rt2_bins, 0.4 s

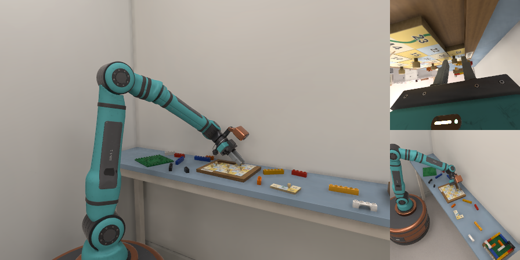R 534 -438 37, -14 -75 -64, 98 -17 -1, 30. Camera -596 -708 373, 90 41 -15, 42 -91 0

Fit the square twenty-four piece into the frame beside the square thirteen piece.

0 117 115 157 128 128 121 185
